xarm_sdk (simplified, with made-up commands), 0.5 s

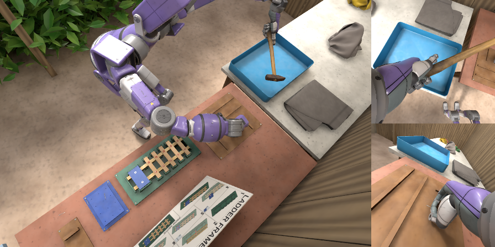R 637 -54 801, -13 6 -99, 40 92 0, 0, tips 17 40 106, 19 51 108, 6 44 67, -10 41 60. L 535 363 996, -44 -56 -70, -72 -25 65, 0, tips 64 -97 79, 22 -38 63, 6 -41 52, -12 -41 47. Base. Camera 589 -599 1770, -15 40 -90, 86 50 8
right.set_servo_cartesian([637.2, -54.3, 801.3, 180.0, -8.0, 156.5])
right.set_gripper_position(0)
right.move_thumb(17.4, 39.8, 106.0)
right.move_index(19.2, 50.9, 107.7)
right.move_middle(6.4, 43.8, 67.1)
right.move_ring(-10.1, 41.0, 59.5)
left.set_servo_cartesian([535.4, 363.3, 996.5, 137.0, -16.9, -55.6])
left.set_gripper_position(0)
left.move_thumb(64.1, -96.8, 78.6)
left.move_index(22.2, -38.5, 63.2)
left.move_middle(5.5, -41.2, 52.4)
left.move_ring(-12.0, -40.6, 47.0)
base.move(0.0, 0.0, 0.0)

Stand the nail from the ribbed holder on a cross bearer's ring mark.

right.set_servo_cartesian([637.2, -54.3, 811.2, 179.9, -8.0, 156.5])
right.move_thumb(17.5, 41.9, 104.9)
right.move_index(19.4, 49.0, 106.6)
right.move_middle(6.4, 43.7, 66.8)
right.move_ring(-10.1, 41.4, 59.4)
left.set_servo_cartesian([535.7, 363.2, 997.4, 137.0, -18.0, -55.6])
left.move_thumb(64.3, -95.2, 79.7)
left.move_index(22.4, -39.3, 58.5)
left.move_middle(5.1, -44.7, 52.2)
left.move_ring(-12.2, -42.1, 46.3)
